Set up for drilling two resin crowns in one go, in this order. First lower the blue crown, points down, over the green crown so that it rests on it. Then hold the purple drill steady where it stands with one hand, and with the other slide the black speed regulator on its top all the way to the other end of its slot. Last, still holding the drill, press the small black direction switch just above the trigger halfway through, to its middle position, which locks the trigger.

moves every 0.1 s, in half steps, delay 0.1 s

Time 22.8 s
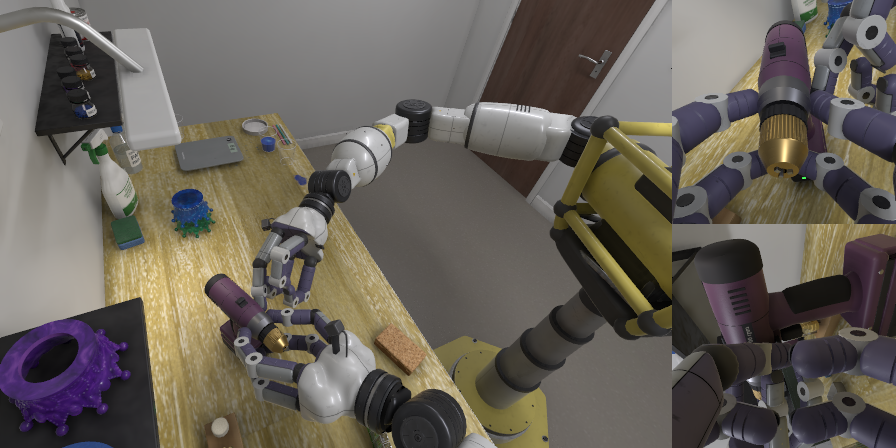C546 R478663349461523411525596514000t500500734i529518673m471518673r471482673e580647520 L481663330423536552562526574041t529533734i529467734m471487728r471513728e630622204

R506500508 Lt500501500i500499500m500499500r500501500
R514498518 Lt500503500i500497500m500497500r500503500
R520494526t500501500 L498500500t500505500i500495500m500494501r500506501
R526480538504498498500 Lt500517500i500484500m500473504r500527504
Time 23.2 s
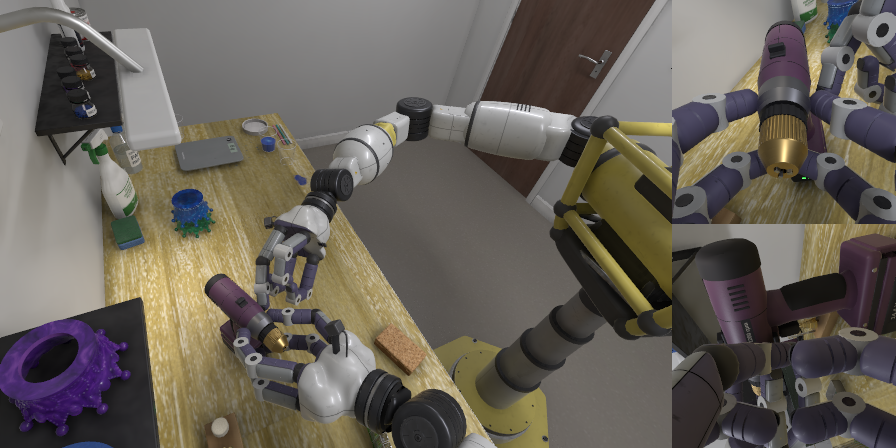C546 R480663352461523411525596513000t500499735i529518673m471518673r471482673e581646523 L481663330423536552562526574047t529536734i529464735m471486728r471514728e630622204

R530466548508498496500 Lt500512500m500472505r500528505
R534450556510498496500 L506498498t500506500i500493500m500476504r500524504
R536442560512498496500 L510494494t500501500i500499500m500487502r500513502e508490494
R533442562514498494500 L518490488m500493501r500507501
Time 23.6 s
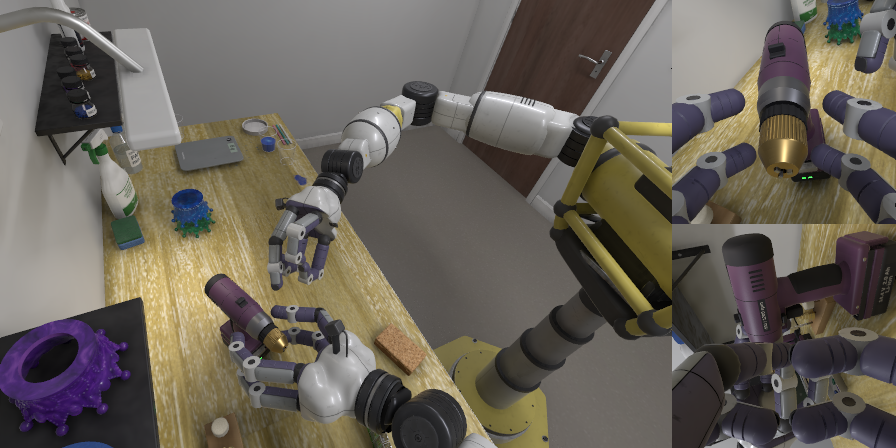C546 R486656362461527412526595517000t500500735i529518673m471518673r471482673e584637533 L482662330423536552562526574073t529548735i529450735m471457734r471543733e630622204

R532446556514498492500 L526486482t500503500i500498500m500493501r500507501
R524458542510498494500 L536482474
R516472528506498496500 L542478468t500505500i500495500m500494500r500506500
R508488512504498498500 L548468466
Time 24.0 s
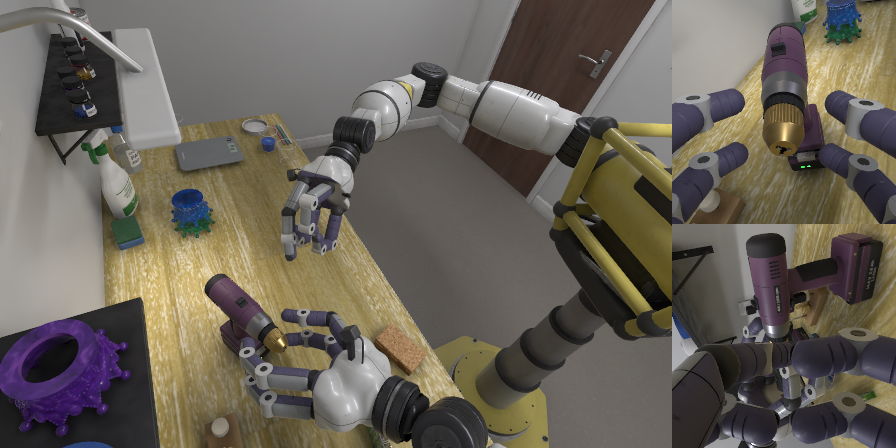C546 R492646373462535414530592524000t500500735i529518673m471518673r471482673e589625543 L488659326422536552562526574077t529551735i529449735m471449735r471551735e635620200

L552464464t500505500i500494500m500494500r500506500
L558460460e560466463
L560460459t500505500i500494500m500494500r500506500e564466463
L558460462e564470465
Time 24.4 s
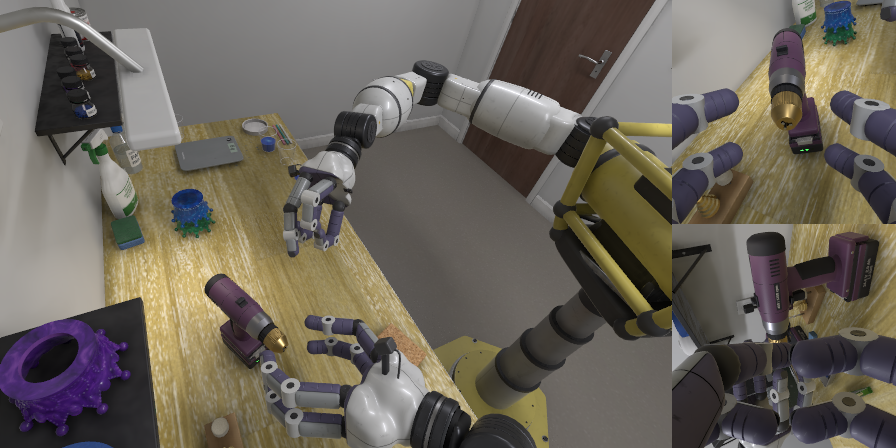C546 R493645374463536414530592526000t500500735i529518673m471518673r471482673e590624544 L499651318422536552562526574088t529557735i529444735m471444734r471556734e647616192

L554464464t500505500i500495500m500495500r500505500e558478471
L540472474t500504500i500496500m500496500r500504500e546480478
L526482482
hold
